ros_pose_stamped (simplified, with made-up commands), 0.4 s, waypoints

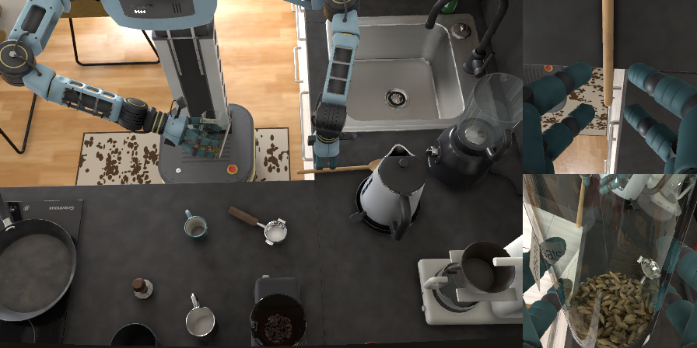R 462 148 183, 19 92 -35, 86 1 51, 62, tips 19 -38 131, 19 40 131, -19 40 131, -19 -38 131. L 476 448 92, 0 -1 -100, 100 4 0, 25, tips 18 20 131, 19 -21 131, -19 -20 131, -19 20 131. Camera 1122 309 1360, -43 -3 -90, 1 100 -3
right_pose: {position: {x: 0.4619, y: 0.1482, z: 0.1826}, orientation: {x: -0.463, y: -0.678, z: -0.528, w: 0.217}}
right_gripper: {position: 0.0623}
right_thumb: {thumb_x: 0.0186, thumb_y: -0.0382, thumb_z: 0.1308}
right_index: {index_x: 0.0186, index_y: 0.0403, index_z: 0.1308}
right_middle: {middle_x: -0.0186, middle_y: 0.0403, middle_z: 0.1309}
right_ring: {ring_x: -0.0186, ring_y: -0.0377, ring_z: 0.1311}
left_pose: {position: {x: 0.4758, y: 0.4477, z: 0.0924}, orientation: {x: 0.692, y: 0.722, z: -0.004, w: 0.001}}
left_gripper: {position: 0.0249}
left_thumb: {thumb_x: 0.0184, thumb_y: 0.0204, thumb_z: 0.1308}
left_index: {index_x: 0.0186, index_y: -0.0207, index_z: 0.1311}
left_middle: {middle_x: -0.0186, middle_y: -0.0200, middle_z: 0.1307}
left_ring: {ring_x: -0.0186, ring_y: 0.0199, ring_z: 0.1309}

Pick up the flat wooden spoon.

right_pose: {position: {x: 0.4637, y: 0.1404, z: 0.1873}, orientation: {x: -0.455, y: -0.689, z: -0.526, w: 0.206}}
right_gripper: {position: 0.0477}
right_thumb: {thumb_x: 0.0186, thumb_y: -0.0192, thumb_z: 0.1278}
right_index: {index_x: 0.0186, index_y: 0.0136, index_z: 0.1260}
right_middle: {middle_x: -0.0186, middle_y: 0.0126, middle_z: 0.1260}
right_ring: {ring_x: -0.0186, ring_y: -0.0097, ring_z: 0.1251}
left_pose: {position: {x: 0.4763, y: 0.4480, z: 0.0665}, orientation: {x: 0.691, y: 0.723, z: 0.000, w: 0.003}}
left_gripper: {position: 0.0264}
left_thumb: {thumb_x: 0.0184, thumb_y: 0.0213, thumb_z: 0.1310}
left_index: {index_x: 0.0186, index_y: -0.0212, index_z: 0.1314}
left_middle: {middle_x: -0.0186, middle_y: -0.0204, middle_z: 0.1310}
left_ring: {ring_x: -0.0186, ring_y: 0.0211, ring_z: 0.1314}
